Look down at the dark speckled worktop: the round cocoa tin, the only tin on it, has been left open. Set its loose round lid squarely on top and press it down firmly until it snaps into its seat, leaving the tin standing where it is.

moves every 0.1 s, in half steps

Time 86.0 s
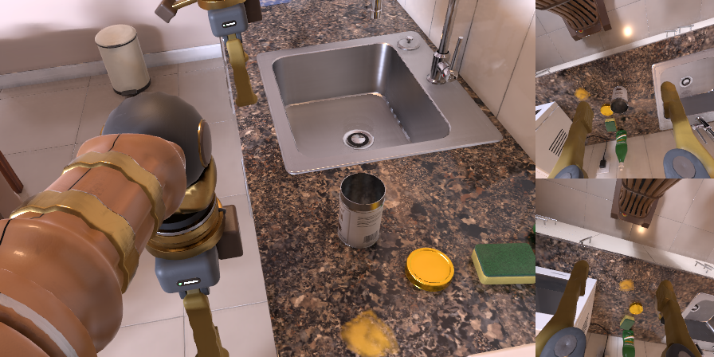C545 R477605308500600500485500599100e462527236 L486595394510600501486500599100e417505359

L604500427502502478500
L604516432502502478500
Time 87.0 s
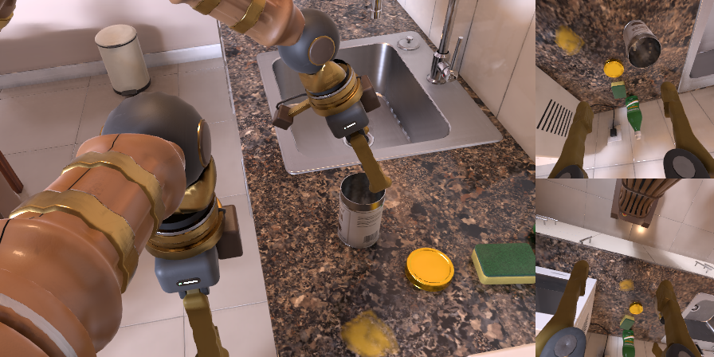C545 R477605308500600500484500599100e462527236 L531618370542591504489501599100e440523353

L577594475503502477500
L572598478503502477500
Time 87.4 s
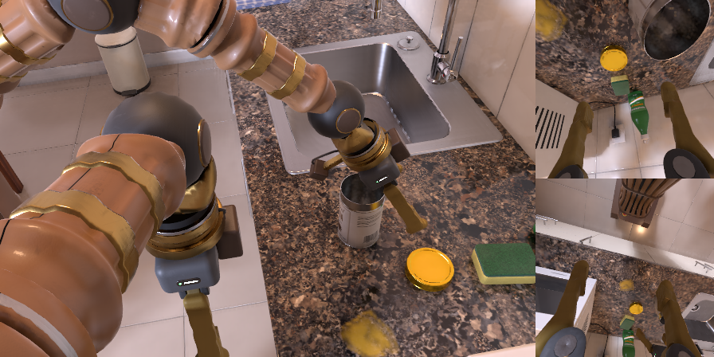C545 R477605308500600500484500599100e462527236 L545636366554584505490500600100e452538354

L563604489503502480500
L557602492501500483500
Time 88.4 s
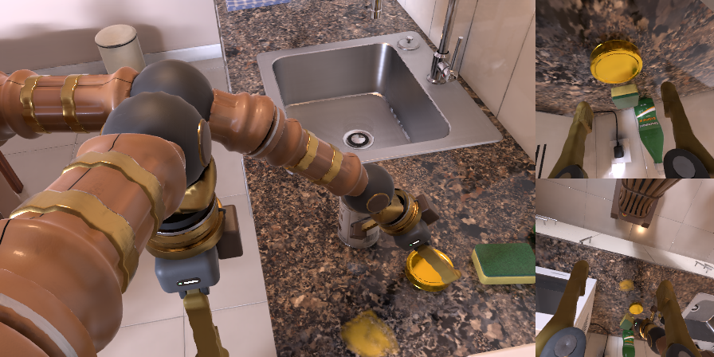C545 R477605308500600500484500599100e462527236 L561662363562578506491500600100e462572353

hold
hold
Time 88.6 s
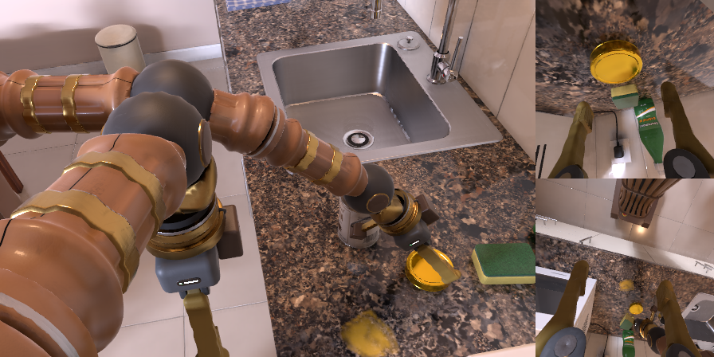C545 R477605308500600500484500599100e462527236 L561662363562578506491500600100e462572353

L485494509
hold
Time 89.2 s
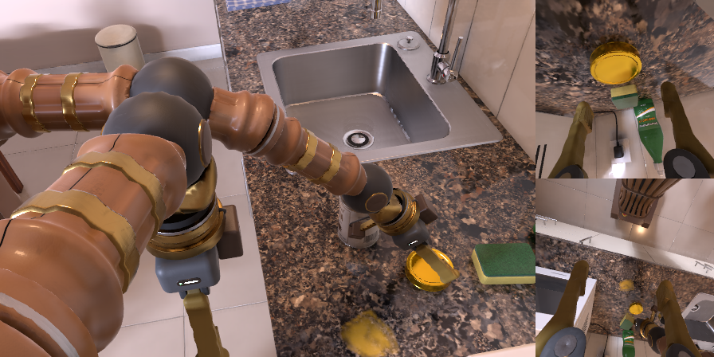C545 R477605308500600500484500599100e462527236 L561662363562578506491500600100e462571354

L488528506
L487546507
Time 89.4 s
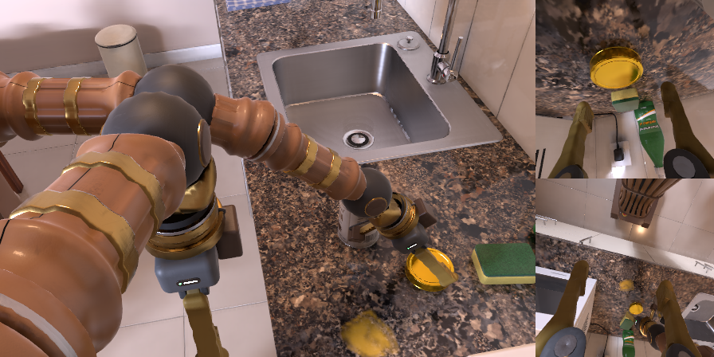C545 R477605308500600500484500599100e462527236 L561666363562578506491500600100e462574354

L487550507500498500500
L485542506
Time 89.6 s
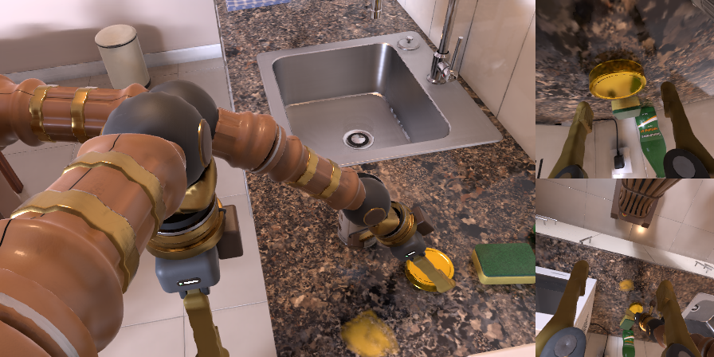C545 R477605308500600500484500599100e462527236 L561670363562578506491500600100e462579354

L483528505
L483512505
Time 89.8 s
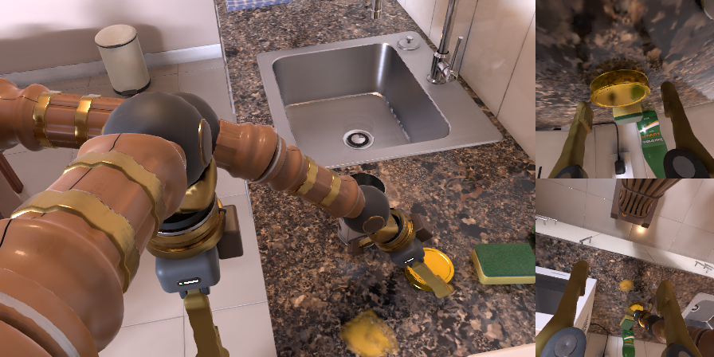C545 R477605308500600500484500599100e462527236 L561674363562578506491499600100e462583354

hold
hold
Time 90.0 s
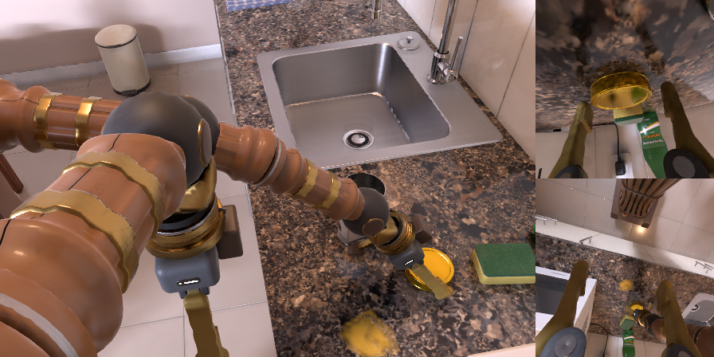C545 R477605308500600500484500599100e462527236 L561674363562578506491499600100e462584354

L484494507500500500460
L482494509500500500460
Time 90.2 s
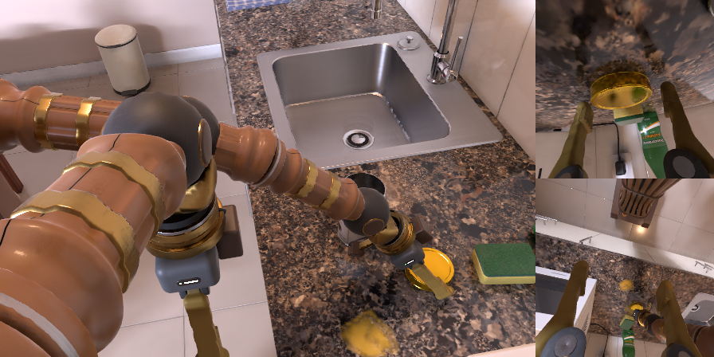C545 R477605308500600500484500599100e462527236 L561674363562578506491499600099e462584354

L482494509500498500460
L482494509498498499460
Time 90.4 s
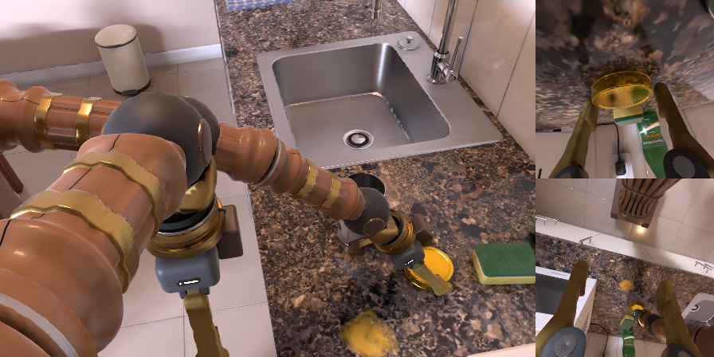C545 R477605308500600500484500599100e462527236 L561674363562578506491499600084e462584354

L481494508498498499490
L481494508500500500490
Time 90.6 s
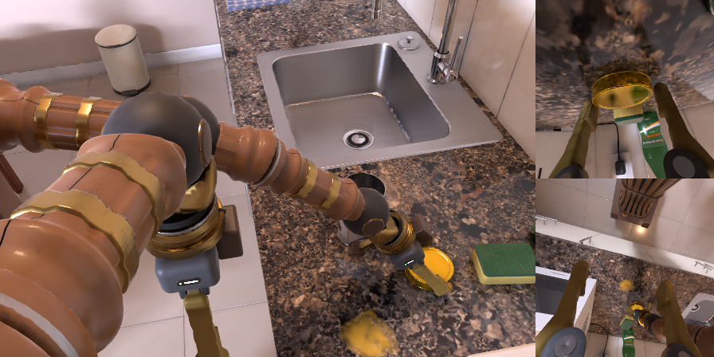C545 R477605308500600500484500599100e462527236 L561674363562578506491500600083e462584354

L482494509500498500490
L482494509
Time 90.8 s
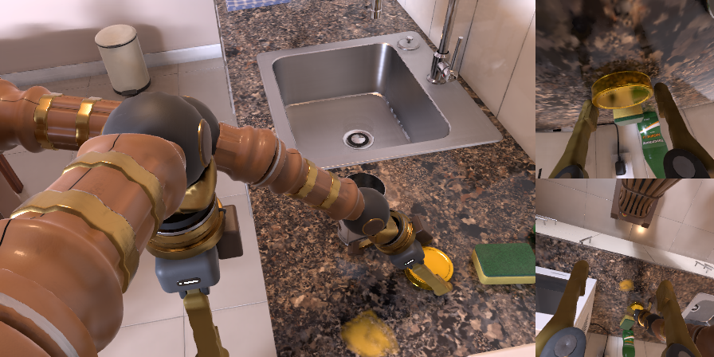C545 R477605308500600500484500599100e462527236 L561674363562578506491499600083e462584354

hold
hold
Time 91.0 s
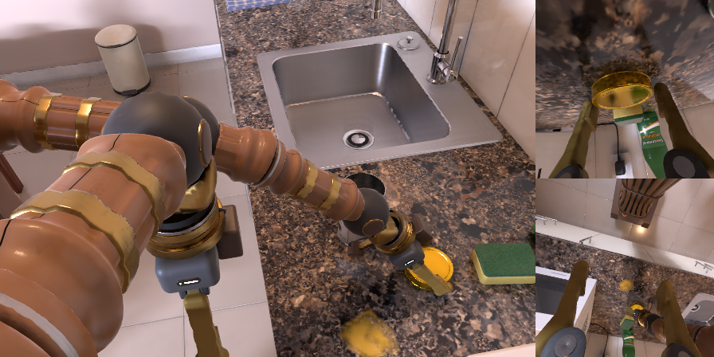C545 R477605308500600500484500599100e462527236 L561674363562578506491499600083e462584353

hold
hold
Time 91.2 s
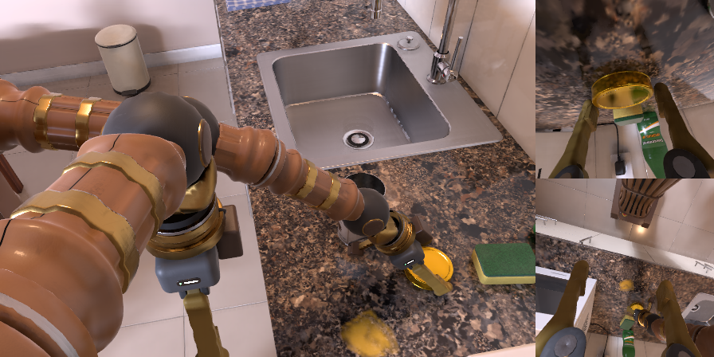C545 R477605308500600500484500599100e462527236 L561674363562578506491499600083e462584353

hold
L485468509
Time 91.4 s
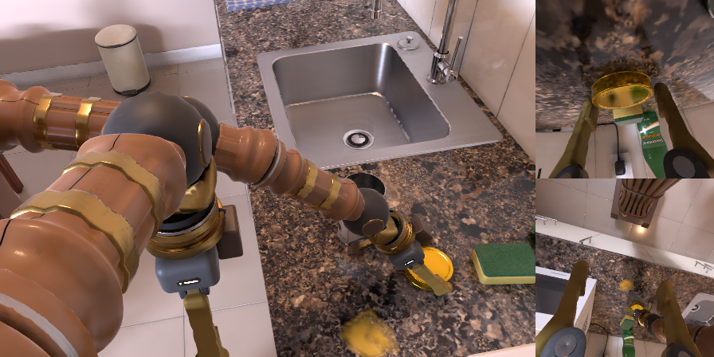C545 R477605308500600500484500599100e462527236 L561674363562578506491499600083e462584353

L485440509498500499500
L486406512500498497500
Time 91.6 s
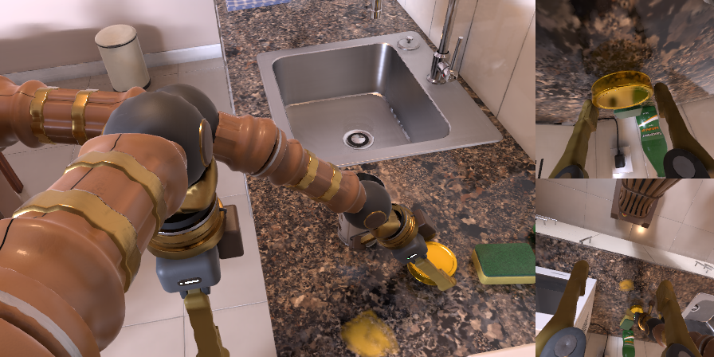C545 R477605308500600500484500599100e462527236 L562668362563577506491500600083e462580353

L477392515500496497500
L472382522499496494500
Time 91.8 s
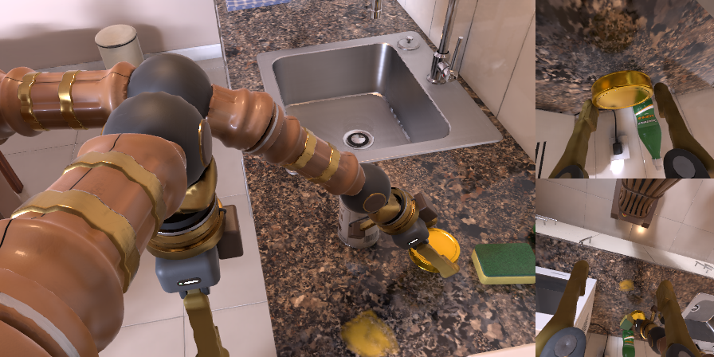C545 R477605308500600500484500599100e462527236 L561661363564577506491500600083e462570353

L466378526501494493500
L456382539500494490500
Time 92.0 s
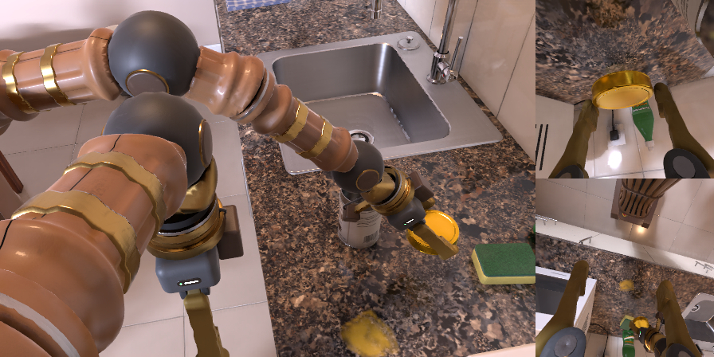C545 R477605308500600500484500599100e462527236 L558647365566575508489500599083e460558354

R494498501 L442394551500494490500
L423422564500494490500
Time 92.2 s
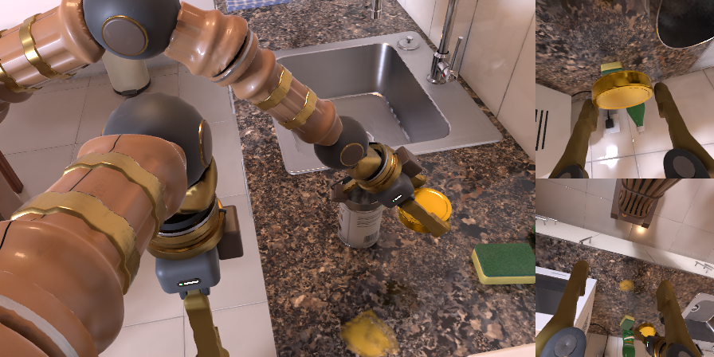C545 R477605308500600500484500599100e462527236 L553638369569572509488500599083e457547358

L410450574502494491500
L407480577501494493500
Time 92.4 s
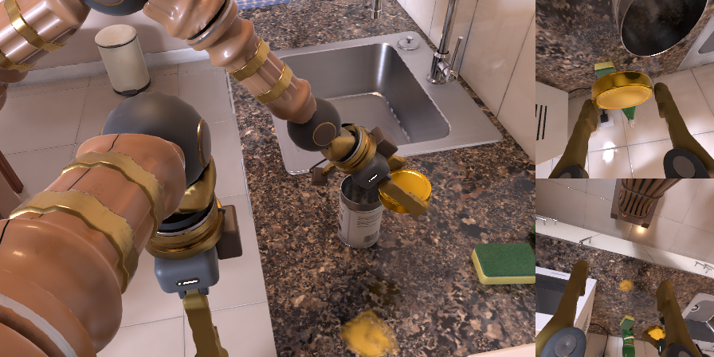C545 R477605308500600500484500599100e462527236 L547635374570570510486500599083e452538365

L411498572501496493500e484494597
L427510559e492510583
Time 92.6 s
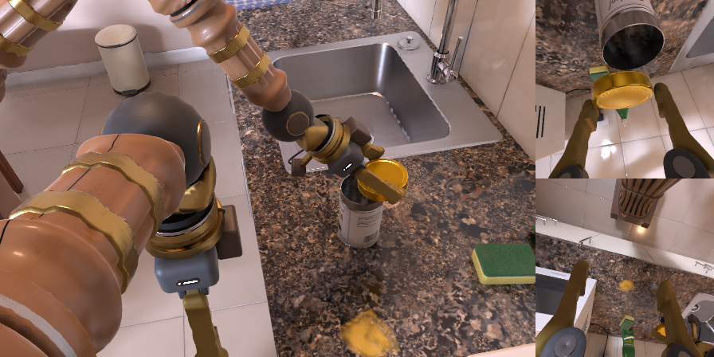C545 R477605308500600500484500599100e462527236 L538634382572568511485500599083e449534374

L444512545e498520560
L467510525
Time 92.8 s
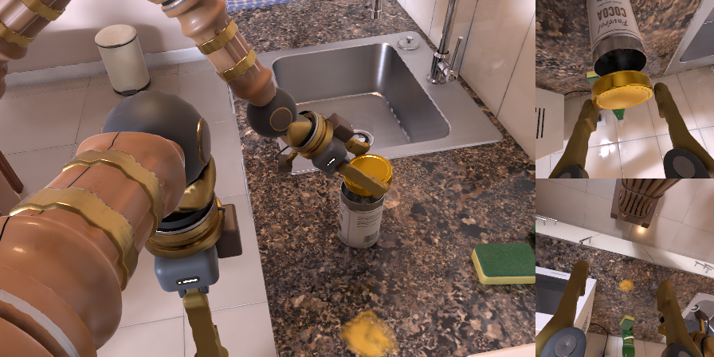C545 R477605308500600500485500599100e462526236 L534635385572568511485500599083e447534381

L483506512
hold
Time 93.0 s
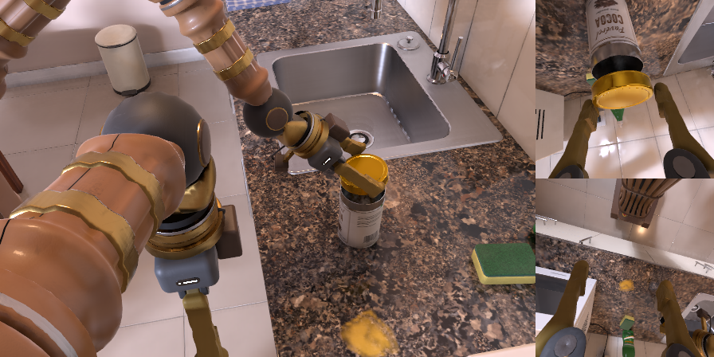C545 R477605308500600500484500599100e462527236 L533636386572568511485500599083e446534383

hold
L494500501
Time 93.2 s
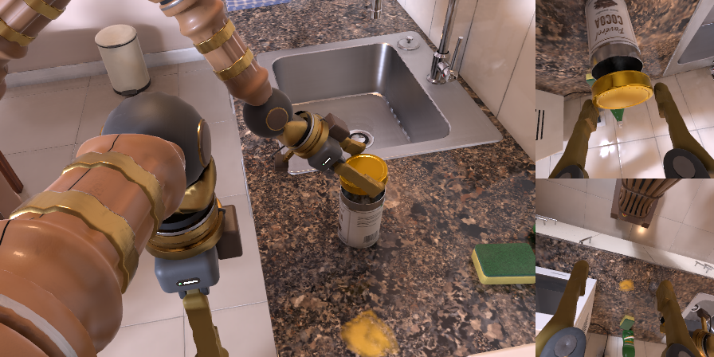C545 R477605308500600500484500599100e462527236 L533636386572568511485500599083e446534383

hold
hold
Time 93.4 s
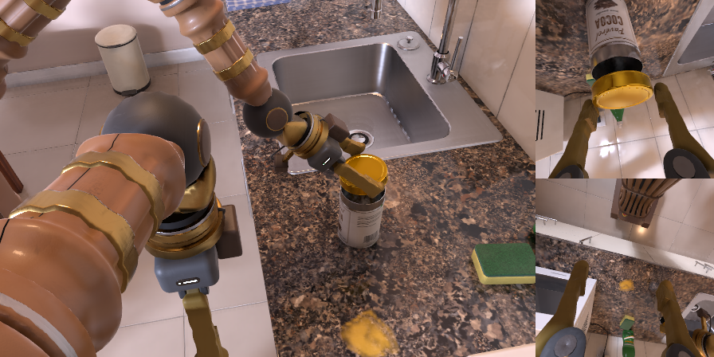C545 R477605308500600500484500599100e462527236 L533636386572568511485500599083e446534383

hold
L493514499
